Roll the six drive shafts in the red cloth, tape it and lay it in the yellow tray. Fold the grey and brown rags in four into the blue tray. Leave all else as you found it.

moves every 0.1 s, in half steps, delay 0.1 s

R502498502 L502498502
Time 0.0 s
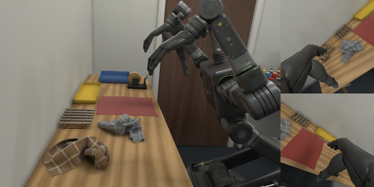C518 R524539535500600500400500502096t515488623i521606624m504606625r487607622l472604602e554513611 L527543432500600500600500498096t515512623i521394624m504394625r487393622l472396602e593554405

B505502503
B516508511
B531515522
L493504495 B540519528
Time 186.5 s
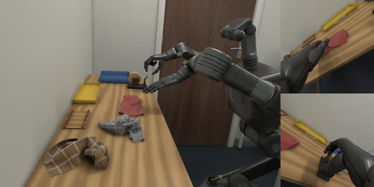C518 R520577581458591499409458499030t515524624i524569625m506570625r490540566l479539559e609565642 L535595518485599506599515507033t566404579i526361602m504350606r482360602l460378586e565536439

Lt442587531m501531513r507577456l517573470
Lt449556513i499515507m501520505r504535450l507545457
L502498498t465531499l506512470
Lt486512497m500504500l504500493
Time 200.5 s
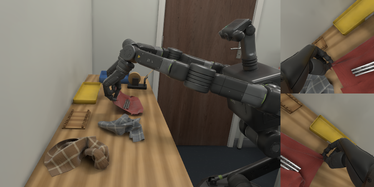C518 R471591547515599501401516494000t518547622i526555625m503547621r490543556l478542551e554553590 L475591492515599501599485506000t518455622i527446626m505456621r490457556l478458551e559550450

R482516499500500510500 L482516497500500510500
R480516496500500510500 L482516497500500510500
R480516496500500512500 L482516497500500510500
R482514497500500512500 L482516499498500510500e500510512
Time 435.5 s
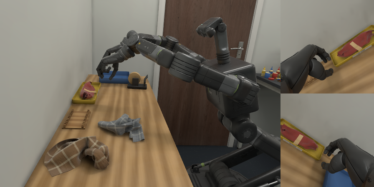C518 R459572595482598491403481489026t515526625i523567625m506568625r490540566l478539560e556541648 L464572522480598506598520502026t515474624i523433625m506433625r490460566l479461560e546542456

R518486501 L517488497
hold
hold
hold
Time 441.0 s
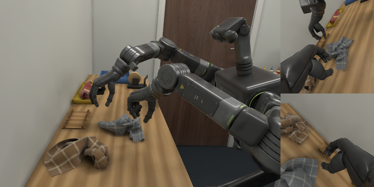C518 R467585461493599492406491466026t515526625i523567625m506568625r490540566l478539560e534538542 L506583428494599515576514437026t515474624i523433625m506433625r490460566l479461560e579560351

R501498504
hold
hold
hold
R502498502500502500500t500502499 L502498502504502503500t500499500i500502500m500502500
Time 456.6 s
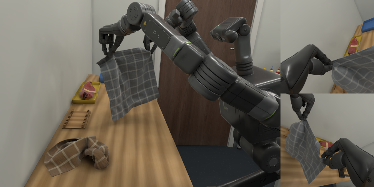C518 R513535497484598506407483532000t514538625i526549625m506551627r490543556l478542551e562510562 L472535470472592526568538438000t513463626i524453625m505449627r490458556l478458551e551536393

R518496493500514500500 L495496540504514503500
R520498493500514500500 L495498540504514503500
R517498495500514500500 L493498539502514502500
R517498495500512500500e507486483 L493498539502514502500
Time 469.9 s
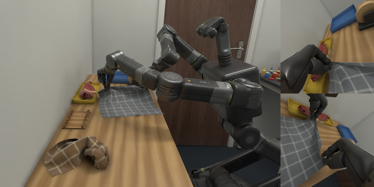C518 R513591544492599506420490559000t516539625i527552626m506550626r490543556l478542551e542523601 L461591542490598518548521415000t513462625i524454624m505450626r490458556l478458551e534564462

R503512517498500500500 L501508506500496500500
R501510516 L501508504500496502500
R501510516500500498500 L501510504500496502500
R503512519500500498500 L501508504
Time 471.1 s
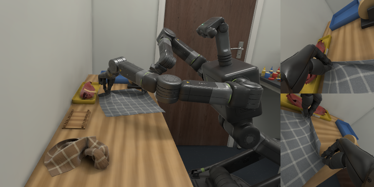C518 R512599556493600506421491561000t516539625i526552626m506550626r490543556l478542551e543528611 L461599547489598517554521419000t513461625i524454624m505450626r490458556l478458551e533567464

R503512517498502498500 L503510507500496500500
R501512516 L503510507500496502500
R501512516500502500500 L505510507500496502500
R501512516500502500500e504504511 L503510507500496500500
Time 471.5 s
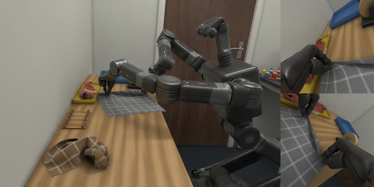C518 R512602560494600505422492562000t516539625i526551626m506550626r490543556l478542551e544530615 L461601548488598517556521420000t513461625i524454624m505450626r490458556l478458551e533568465

R501510514500502500500 L503510507500496500500
R502506513500502500500 L503508505
R502506509500502498500 L504506503500498500500
R503502505
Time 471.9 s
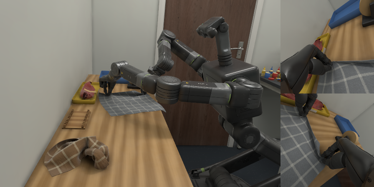C518 R512604563494600505423493564000t516539625i526551626m506550626r490543556l478542551e544531617 L461604550488598516558521421000t513461625i524454624m505450626r490458556l478458551e533568465

hold
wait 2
R502498498
Rt501515494i495491496m500493495r500500501l500499501 Lt504483494i498504499m501506496r500500501l500500501
Rt500503498i498502499m500504498r500500503l500499503 Lt503496497i500493501m502495498r500501502l501501503
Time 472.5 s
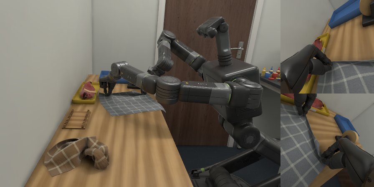C518 R512604563495600505424493564000t516539625i526551626m506551626r490543556l478542551e544532618 L461604550488598516558520421000t513461625i524454624m505450626r490458556l478458551e533569466

Rt499492499i499512499m500513499r500499506l500499505 Lt502508499i502485501m501486499r500502505l501502507
Rt499488500i500514500m500515500r500497508l501498505 Lt502512499i501482501m500485499r500502508l500502505
Rt499486500i499513499m500512500r500498506l501499503 Lt501514500i500482500m500487500l500501503
Rt500493501i499506500r500498503l500500502 Lt500507501i499492500m500494500r500500504l500500502
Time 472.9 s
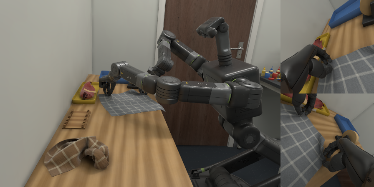C518 R512604563495600505423493564018t515531624i525563626m506564625r490541563l478540556e544532618 L461604550488598516559520422016t515469624i525438626m506437625r490460563l478461557e533569466

Rt500498500m500501500r500500502l500500502 Lm500499500r500500502
Rt500501500 Li500502500l501500502
Ri500499500 Lt500499500
Rl501500501 Li500501500
Ll500500501
Rl500500501
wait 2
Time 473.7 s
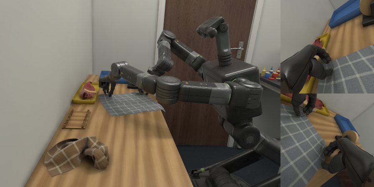C518 R512604563495600505423493564024t515527624i524566625m506566625r490540566l478539559e544532618 L461604550488598516559520422024t515473625i524434625m506434625r490460566l478461560e533569466

hold
hold
R503498496 L503496496
R503498494
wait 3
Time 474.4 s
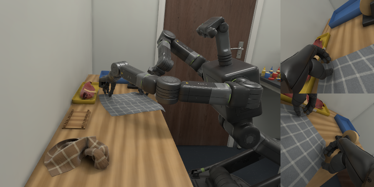C518 R512604563495600505423493564024t515527624i524566625m506566625r490540566l478539559e544532617 L461604550488598516559520422024t515473625i524434625m506434625r490460566l478461560e533568465

R500492498 L505494497
R500488498 L505488497
R502480498 L505480497
R504474501 L507474497
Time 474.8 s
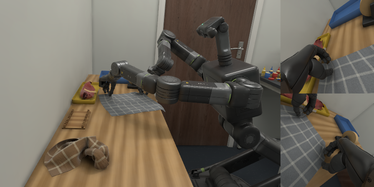C518 R512603563495600505423493564024t515527624i524566625m506566625r490540566l478539559e545531617 L461603550488598516559521422024t515473625i524434625m506434625r490460566l478461560e533568465

R502468502500498502500 L507470493500498500500
R498466502500496502500 L510468488500494500500e501476486
R493468503500490502500 L517466475502488500500e502470466
R489468504499484504500 L524468460502482498500
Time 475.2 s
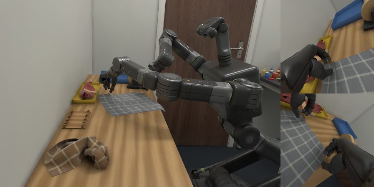C518 R511597563494600504422493562024t515527624i524566625m506566625r490540566l478539559e547529619 L463597548487598516561520423024t515473625i524434625m506434625r490460566l478461560e533565463

R485466505499478506500 L530468445501474496500
R484470507499474506500 L534470439501470496500
R482470509497472506500 L534468435501470496500
R482470509497470506500 L536470435501470496500
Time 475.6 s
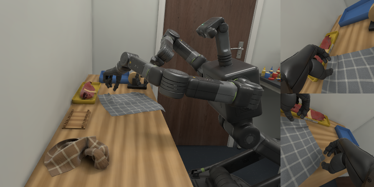C518 R508591565490600502413490549024t515527624i524566625m506566625r490540566l478539559e552530626 L468591537486598515574520436024t515473625i524434625m506434625r490460566l478461560e536557450

R480470509499470506500 L537470434501468496500e524464445
R480470509499472506500 L536468435501468496500e527460450
R480470509499472506500 L536470435501468496500
R482474509497472504500 L538474438501470496500
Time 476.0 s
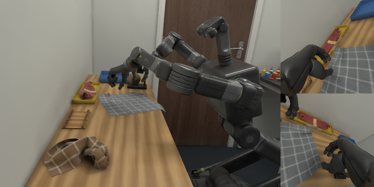C518 R503585567487599498405488530024t515527624i524566625m506566625r490540566l478539559e558534634 L476585524485598512587519455024t515473625i524434625m506434625r490460566l478461560e541550438

R478480510497474504500 L540482438501470496500
R478486510498474502500 L546488439503470494500
R476494510498474500500e516520521 L550496438503472494500
R476498508498474500500 L552500440501472496500
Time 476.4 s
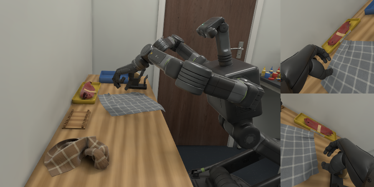C518 R498582569486599494401487511024t515527624i524566625m506566625r490540566l478539559e562539641 L485582511485598511596517476024t515473625i524434625m506434625r490460566l478461560e547545428

R474500509498474500500 L554502441501472494500e532486461
R474500509498474498500 L553502443503472494500e531488463
R476500510498474498500 L553502443503472494500e533492463
R476500510498474500500 L554506441501472494500e530496467
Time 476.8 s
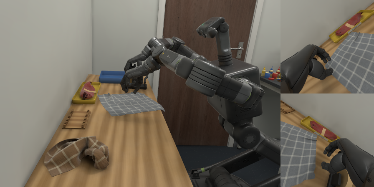C518 R492582571489599491401489492024t515527624i524566625m506566625r490540566l478539559e565542644 L496583499486599510599514496024t515473625i524434625m506434625r490460566l478461560e554543419

R476498510498476500500 L551502444501474496500
R478500508498478498500 L546502449501476496500
R483498505498484500500 L535500462501482496500
R489498504498488500500 L525500474501488496500
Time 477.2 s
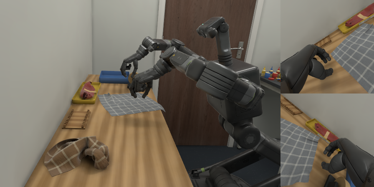C518 R487583573492599488404490475024t515527624i524566625m506566625r490540566l478539559e565546645 L505584488487599509598512514024t515473625i524434625m506434625r490460566l478461560e561543412

L512500488500494498500
L505498495
hold
R502498498
R500498498t500498500i500502500m500502500 L502498500t500502500i500498500m500498500
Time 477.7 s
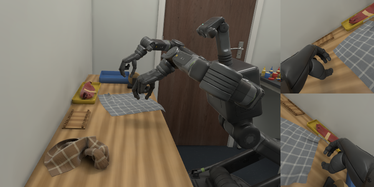C518 R486583573493599487405490472024t515527624i524566625m506566625r490540566l478539559e565547646 L508584485488599509598510518024t515473625i524434625m506434625r490460566l478461560e563543410

R497504493502498500500 L501502506498498500500
R492510486504496499500 L500508512498492498500
R484520477504494499500 L498518520499486496500
R478526467507490497500 L497526528497482493500
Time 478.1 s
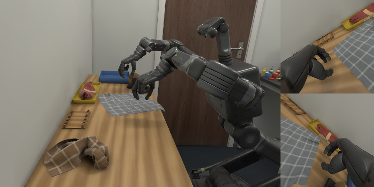C518 R485584571494599488405491470028t515525624i524568625m507568625r490540566l478539559e563546645 L507585487489599507597509522027t515474625i524432625m506432625r490460566l478461560e561542412

R472532462509488498500 L497530536495480493500
R471534460509488498500 L497530538495478493500e457486565
R473536460509488498500 L497532538495478493500e460490564
R474532463507488497500 L498530532495480493500
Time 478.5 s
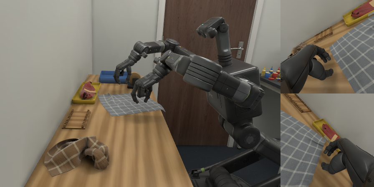C518 R479592564497600494408495462028t515525624i524568625m507568625r490540566l478539559e555545638 L506592494493600503593505536028t515475625i524432625m506432625r490460566l478461560e553540423

R479530470506492499500 L499530526497484493500
R486528477504494501500e478500478 L501528518499490496500
R494526487 L502526511
R499524492 L501524506
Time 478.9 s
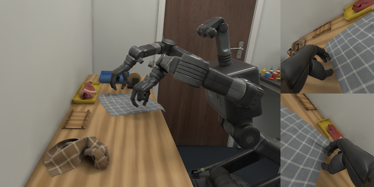C518 R475599558498600497410497456028t515525624i524568625m507568625r490540566l478539559e548545632 L506599500497600500589502545028t515475625i524432625m506432625r490460566l478461560e547541433

R501524494 L501522504
R501520494 L501520504
R501514496 L502516502
R501508496 L502510500
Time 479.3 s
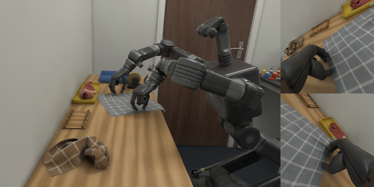C518 R474604557498600497410497456028t515525624i524568625m507568625r490540566l478539559e547547631 L506604501497600500589502545028t515475625i524432625m506432625r490460566l478461560e545544435

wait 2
L502498498
hold
R502498500 L502498498500498500500
R502500498 L502500498
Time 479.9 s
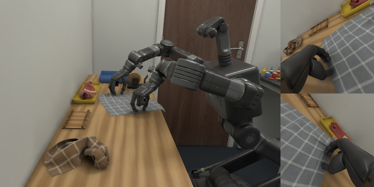C518 R474605557498600497410497456028t515525624i524568625m507568625r490540566l478539559e546547631 L506605501497600500589502545028t515475625i524432625m506432625r490460566l478461560e544545435

R502502498 L502502500
R502504498 L500504498
R502506498 L500506498
R502504498 L502506498
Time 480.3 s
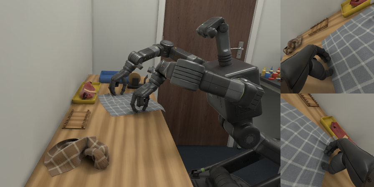C518 R474606557498600497410497456028t515525624i524568625m507568625r490540566l478539559e546548631 L506606501497600500589502545028t515475625i524432625m506432625r490460566l478461560e544545435

R502506498
hold
Rt500500501 L500504498
hold
Lt501501500
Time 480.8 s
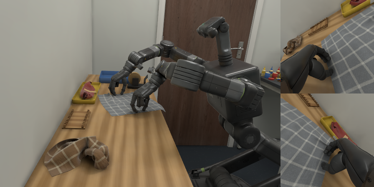C518 R474606557498600497410497456028t514525624i524568625m507568625r490540566l478539559e546548630 L506606501497600501589502545027t515474624i524432625m506432625r490460566l478461560e544546435

Rt501500500
Rt501503500i500497500m500497500 Lt501497500i500503500m500502500
Rt501506500i500495500m500495500 Lt500496500i500505500m500505500
Rt501505500 Li500505500
Rt500505500i500495500m500495500 Lt500496500i500506500m500505500
Rt500505500i500496500m500496500 Lt501496500m500504500
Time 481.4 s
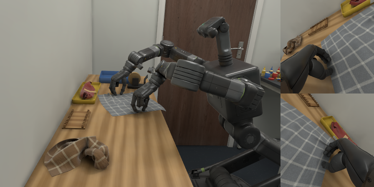C518 R474606557498600497410497456019t515529625i524564625m506564625r490540566l478539559e546548630 L506606501497600501589502545020t514471624i524437626m506436625r490460566l478461560e544546435

Rt501508498i499496499m500497499
Rt502517495i498492498m499493497r500500497l501500498 Lt501500500m501500500
Rt502521493i498490497m499490496 Lt501492498i499506499m500504499r500500499l501500499
Rt501515494m499492497r500500497l501501497 Lt502484495i498509497m500508497r500500497l501500497
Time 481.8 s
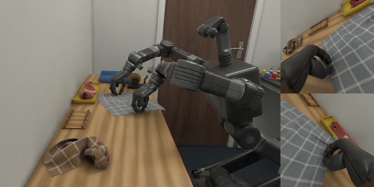C518 R474606557498600497410497456002t516540622i523557624m506557623r490540564l479540558e546548630 L506606501497600501589502546014t515469624i524440626m506439625r490460566l478461560e544546435

Rt501507498m500496499r500500497 Lt502480493i498511496m499509496
Rt500501500i500498500m500500501r500500497l500500498 Lt501487495r500500497
Rt500498501i500499500m501501501r500500497l500500498 Lt501493498i500504499m500503499r500500497l501500498
Rt500497501m500501501r500500497l500500498 Lt500496499i500503499m500501500l501499498
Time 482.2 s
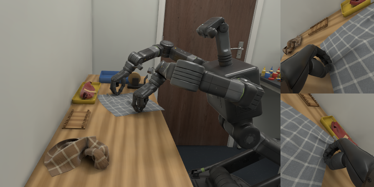C518 R474606557498600497410497456000t516545621i523555624m506554623r490540561l479540555e546548631 L506606501497600500589502546000t516459622i523446624m506445623r490460563l479461557e544546435

Rt500496502i501500500m500501501l500501498 Lt500498500i500502500r500500497l501499498
Rt500495502i501501501m500502501r500501499 Lt500500501m500500501r500499497l500500498
Rt500495502r500501500 Lt500502501i500501500l500500498
Rr500501502l500499502 Lm500500501r500499499l500499499
